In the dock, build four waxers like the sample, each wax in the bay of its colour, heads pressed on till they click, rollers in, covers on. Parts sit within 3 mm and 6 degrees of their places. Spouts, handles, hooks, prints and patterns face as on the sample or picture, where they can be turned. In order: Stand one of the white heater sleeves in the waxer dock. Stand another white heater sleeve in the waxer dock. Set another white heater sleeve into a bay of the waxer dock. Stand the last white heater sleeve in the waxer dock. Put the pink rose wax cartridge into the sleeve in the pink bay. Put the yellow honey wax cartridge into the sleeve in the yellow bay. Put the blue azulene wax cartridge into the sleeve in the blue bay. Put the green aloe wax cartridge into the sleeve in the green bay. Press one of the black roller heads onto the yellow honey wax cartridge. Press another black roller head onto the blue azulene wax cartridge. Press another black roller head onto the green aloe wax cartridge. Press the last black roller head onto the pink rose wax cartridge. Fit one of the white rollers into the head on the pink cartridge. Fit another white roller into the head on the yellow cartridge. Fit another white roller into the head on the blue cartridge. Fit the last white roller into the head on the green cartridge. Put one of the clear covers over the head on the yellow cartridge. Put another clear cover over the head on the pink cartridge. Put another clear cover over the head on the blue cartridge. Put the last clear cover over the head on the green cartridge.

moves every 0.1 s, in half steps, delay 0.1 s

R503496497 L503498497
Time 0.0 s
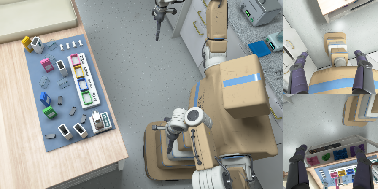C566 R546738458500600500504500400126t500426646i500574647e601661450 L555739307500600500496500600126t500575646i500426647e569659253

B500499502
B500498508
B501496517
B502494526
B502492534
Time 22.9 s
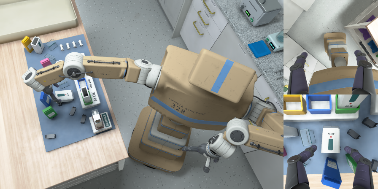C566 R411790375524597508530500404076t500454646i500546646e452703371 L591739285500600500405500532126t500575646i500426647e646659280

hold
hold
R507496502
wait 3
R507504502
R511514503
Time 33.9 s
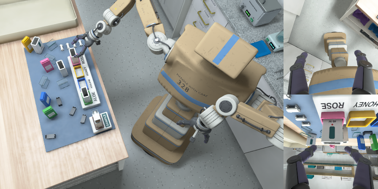C566 R429775442426566485520500402077t500453646i500546646e517692478 L584739311500600500417500556126t500575646i500426647e636659291

R527498535503548465500e460458466
R529502536501548463500
R527502538497548465500
R527504538494550464500
R528504539491550464500
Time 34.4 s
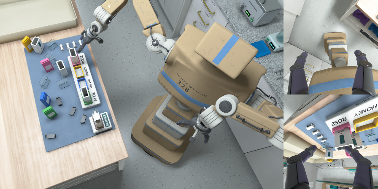C566 R437775452449585511478499402077t500453646i500546646e508684470 L584739311500600500417500556126t500575646i500426647e636659291

R528504539487550466500
R527504538484548468500
R527504540481548468500
R527504540480548470500
R527502538478546474500
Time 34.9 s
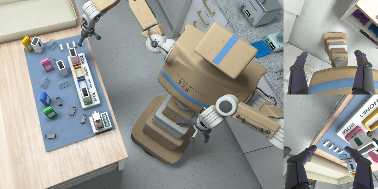C566 R444777462483598513438499421077t500453646i500546646e503685467 L584739311500600500417500556126t500575646i500426647e636659291

R524502535479542478500
R520502528483532485500
R514500517489520491500
R508498509
R506498503499502499500
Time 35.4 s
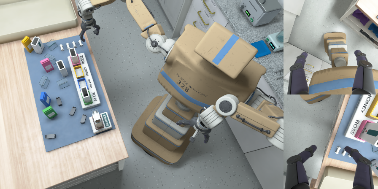C566 R449778468499600500418499443077t500453646i500546646e501687467 L584739311500600500417500556126t500575646i500426647e636659291

hold
R503496500500500500500
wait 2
B498498502
B495496505
R503498503 B491493508
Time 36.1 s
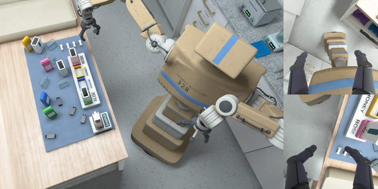C566 R449778468500600500418500442077t500453646i500546646e500687468 L584739311500600500417500555126t500575646i500426647e637659292

B487489512
B484486515
B480483519
B477481522
B473477525
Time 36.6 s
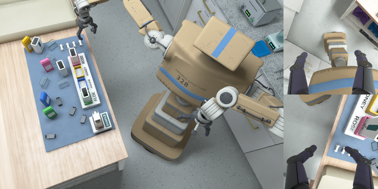C566 R443779471500600500421500438077t500453646i500546646e493687473 L587739321500600500414500551126t500575646i500426647e640659306

B471474528
B469472530
B466470533
B464468535
B461466537
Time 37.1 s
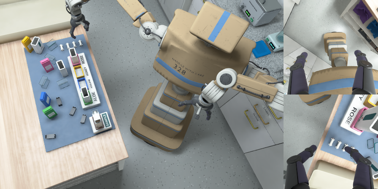C566 R430779474500600500429500430077t500453646i500546646e480687482 L590739341500600500409500541126t500575646i500426647e644659333

B460464539
B459464540
B457462542
B456461542
B456460542
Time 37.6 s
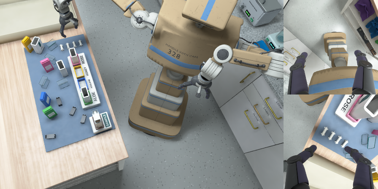C566 R413778476500600500440500420077t500453646i500546646e461687491 L591739367500600500404500527126t500575646i500426647e646659368

B456460543
B455459544
B456461542
B457462541
B458462541
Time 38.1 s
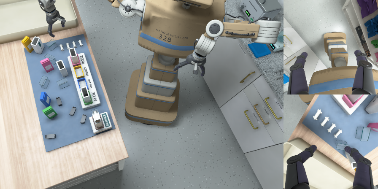C566 R395779476500600500453500412077t500453646i500546646e439687498 L587739396500600500401500512126t500575646i500426647e641659405

B459463541
B460464539
B461466537
B464468534
B466470533
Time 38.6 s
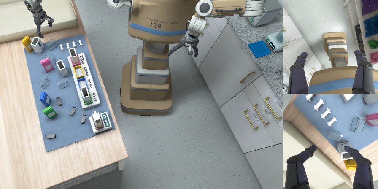C566 R380779473500600500465500406077t500453646i500546646e423687501 L580739419500600500400500499126t500575646i500426647e635659432

B469473530
B470475528
B474477525
B478480522
B481483519
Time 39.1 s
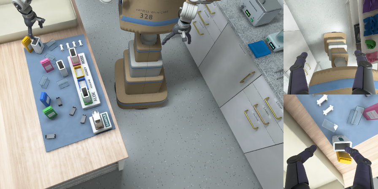C566 R367778469500600500476500403077t500453646i500546646e406687502 L572739439500600500401500488126t500575646i500426647e624659459

B484487514
B487490512
B492493508
B495496505
hold
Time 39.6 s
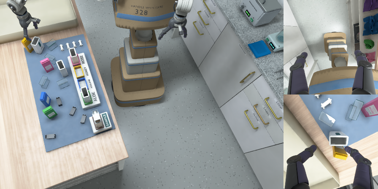C566 R362778467500600500480499402077t500453646i500546646e400687502 L569739446500600500401500483126t500575646i500426647e620659468

hold
hold
R503500497
R503504492500498500500
R506506486
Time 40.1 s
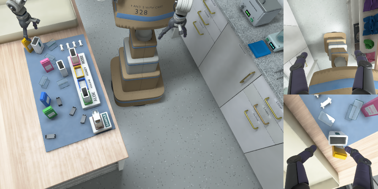C566 R362779466500600500480500402077t500453646i500546646e400688501 L569739446500600500401500483126t500575646i500426647e620659468

R506506483500498500500
R506504486
R506502492
R503500497
R501502501
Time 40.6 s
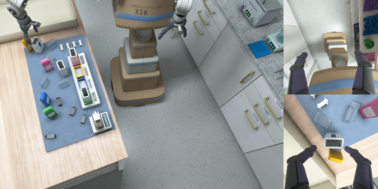C566 R363781463500600500482500402077t500453646i500546646e399689499 L569739446500600500401500483126t500575646i500426647e620659468

hold
R503498503
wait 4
R501498501
hold
hold
R500496503
hold
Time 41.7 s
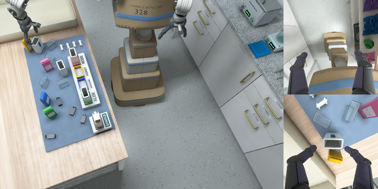C566 R363782462500600500482500402077t500453646i500546646e399689498 L569739446500600500401500483126t500575646i500426647e620659468

hold
R504506496
R507518490500498500500t500501500i500499500
R506530492t500506500i500492500
R503536497i500495500
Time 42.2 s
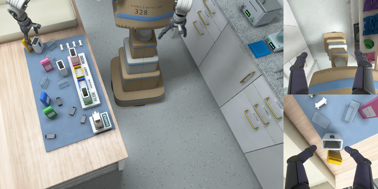C566 R363784461500600500482500402076t500453646i500546646e398692497 L569739446500600500401500483126t500575646i500426647e620659468

R501530501t500505500i500495500
R503518503t500505500i500495500
R503506503t500505500i500495500
Rt500505500i500495500
Rt500503500i500495500
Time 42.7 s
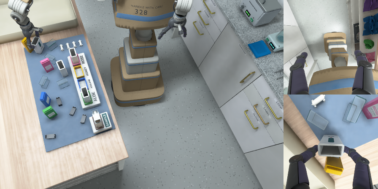C566 R363790461500600500482500402062t500461646i500539647e398694496 L569739446500600500401500483126t500575646i500426647e620659468

Rt500509499i500486498
R501496501t500515497i500477495
R503486503t500516497i500476495
R503474503500498500500t500517497i500475495
R503452503500496500500
R503436503500492500500
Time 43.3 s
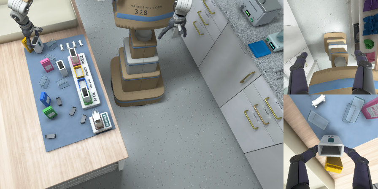C566 R363787461500600500483500401059t500462646i500537646e398692497 L568739446500600500401500483126t500575646i500426647e620659468

R507434502500492500500
R511442498500492500500
R516446493500492500500
R522448491500492500500
R527450488500492500500e513470499
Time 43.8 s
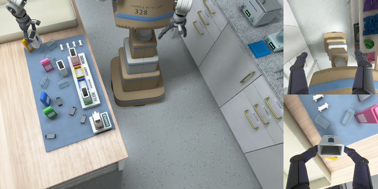C566 R365772459500600500491500400059t500462646i500538646e401684498 L569739446500600500401500483126t500575646i500426647e620659468

R534454484500492500500e516466493
R540458479499492499500e516468493
R548460475499492499500e517468492
R552464473500492500500e517468489
R553470472500492500500e514476489
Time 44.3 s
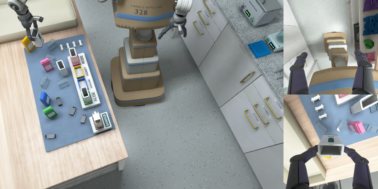C566 R375762453499600500498500400059t500462646i500538646e406675497 L569739446500600500401500483126t500575646i500426647e620659468

R560474468499490499500
R568476464499488499500
R576478459499488499500e511482476
R584480452499488499500e517474465
R589482449500486500500
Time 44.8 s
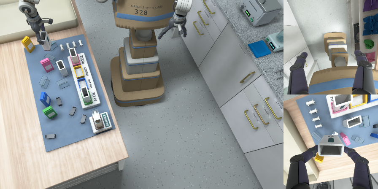C566 R392756443499600500508500400059t500462646i500538646e409669493 L568739446500600500401500483126t500575646i500426647e620659468

R594482448499484499500
R589484452500486497500
R581486454500488497500
R568490461499490499500
R562494467499490499500
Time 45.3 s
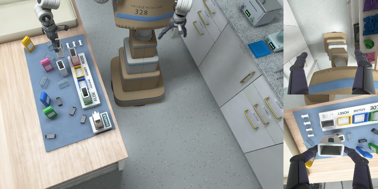C566 R414753429499600501520501402059t500462646i500538646e412666481 L569739446500600500401500483126t500575646i500426647e620659468

R553500472499490499500
R550506475499492499500
R543514476499492499500
R536520480499494499500
R532526484499494499500
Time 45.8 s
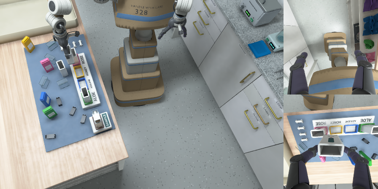C566 R425755422499600500527501404059t500462646i500538646e415666473 L569739446500600500401500483126t500575646i500426647e620659468

R529532487499494499500
R524542491499492499500
R516546493499492499500
R511544498500494500500
R507538499499494501500
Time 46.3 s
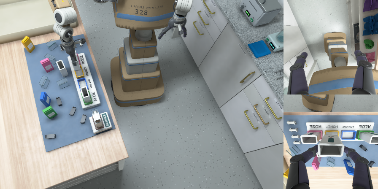C566 R432766418500600500533500406059t500462646i500538646e415671464 L569739446500600500401500483126t500575646i500426647e620659468

R504528502
R503516503499496499500
R501508504500498500500
R501504504
R501500501
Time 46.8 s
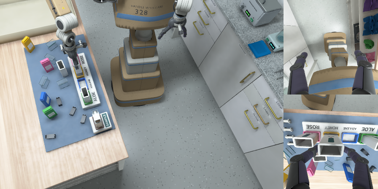C566 R433773417500600500536500407059t500462646i500538646e414673461 L569739446500600500401500483126t500575646i500426647e620659468

hold
hold
hold
R503504503
R503512500500500497500
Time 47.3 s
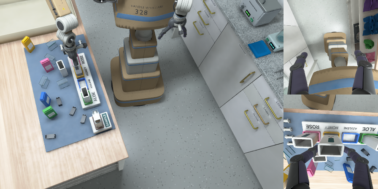C566 R432773417500600500536500407059t500462646i500538646e415674461 L569739446500600500401500483126t500575646i500426647e620659468

R503516500
R501516501
R503518503
R503522503
R501520501
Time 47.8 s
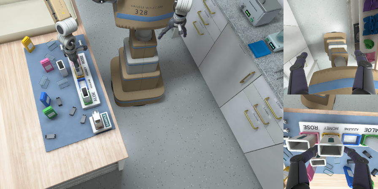C566 R433780417501600500536500407059t500462646i500538646e414677458 L569739446500600500401500483126t500575646i500426647e620659468

R500518503
R501512504
R503504503
hold
hold
Rt500513498i500481497
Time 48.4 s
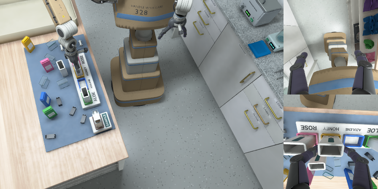C566 R433783417501600500536500407061t500461646i500539646e413679457 L569739446500600500401500483126t500575646i500426647e620659468

Rt500504499i500494499
Rt500499500i500501500
Rt500497500i500503500
Rt500495500i500505500
R503492503t500493500i500506500
R501484504t500495500
R500472503t500498500i500502500
R500464503500490500500
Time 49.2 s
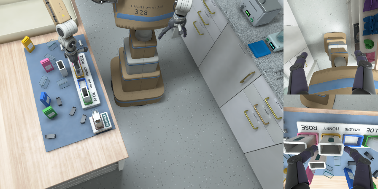C566 R433781417501600500536500407074t500454646i500545646e413678457 L569739446500600500401500483126t500575646i500426647e620659468

R497460503501478501500
R489466505501462501500
R477476505500450500500t500507500i500494500
R469486507500442500500t500502500i500497500
R466494507499442501500t500507500i500490500
